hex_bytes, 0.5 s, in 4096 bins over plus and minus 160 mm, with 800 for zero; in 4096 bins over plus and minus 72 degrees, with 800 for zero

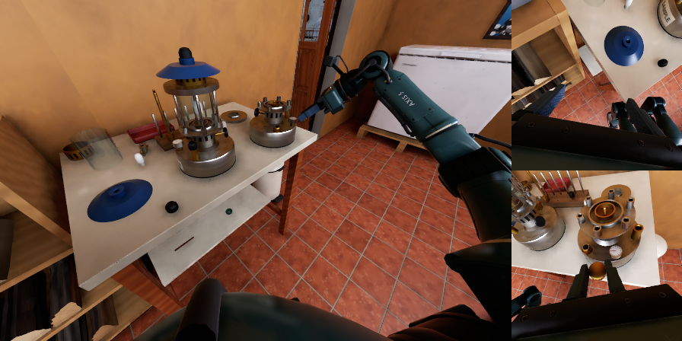R 158 220 546, -65 69 33, 45 0 89, 29. L -436 200 110, 1 91 42, 100 0 -3, 110. Base. Camera 347, 0 64 77, 100 0 0

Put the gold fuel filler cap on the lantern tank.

9256A5A156D980B924D32800800800800800800000800800800
